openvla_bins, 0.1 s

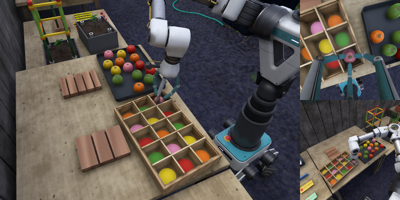R 44 -14 956, -17 66 73, 37 -64 67, 31, tips 0 -22 199, 19 11 200, -19 11 200. Base. Camera 736, 1 -70 -71

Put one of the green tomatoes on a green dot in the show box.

128 123 124 128 128 128 57 128 123 128 132 130 128 124 130 128 128 128 128
